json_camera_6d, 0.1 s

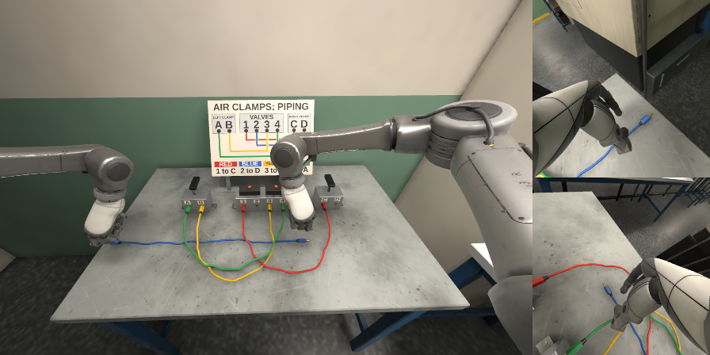R 95 129 591, -10 53 84, 41 79 -45, 14, tips 16 29 122, 18 72 124, 7 47 80, -11 43 71. L -462 163 573, -17 53 83, 23 -80 56, 14, tips 16 -29 122, 18 -72 124, 7 -47 80, -11 -43 71. Base. Camera 578, 0 -78 -63
{"right": {"position": [0.095, 0.129, 0.591], "rotation": [0.905, -0.304, 0.298, 0.415, 0.789, -0.453], "gripper": 0.014, "thumb": [0.016, 0.029, 0.122], "index": [0.018, 0.072, 0.124], "middle": [0.007, 0.047, 0.080], "ring": [-0.011, 0.043, 0.071]}, "left": {"position": [-0.462, 0.163, 0.573], "rotation": [-0.957, -0.289, -0.012, 0.234, -0.797, 0.557], "gripper": 0.014, "thumb": [0.016, -0.029, 0.122], "index": [0.018, -0.072, 0.124], "middle": [0.007, -0.047, 0.080], "ring": [-0.011, -0.043, 0.071]}, "base": [0.000, 0.000, 0.000]}

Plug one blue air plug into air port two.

{"right": {"position": [0.099, 0.144, 0.586], "rotation": [0.961, -0.172, 0.216, 0.260, 0.831, -0.491], "gripper": 0.013, "thumb": [0.016, 0.030, 0.122], "index": [0.017, 0.071, 0.123], "middle": [0.007, 0.048, 0.079], "ring": [-0.011, 0.043, 0.071]}, "left": {"position": [-0.468, 0.170, 0.576], "rotation": [-0.971, -0.233, -0.055, 0.163, -0.813, 0.559], "gripper": 0.014, "thumb": [0.017, -0.030, 0.122], "index": [0.017, -0.072, 0.124], "middle": [0.007, -0.047, 0.080], "ring": [-0.011, -0.044, 0.070]}, "base": [0.000, 0.000, 0.000]}
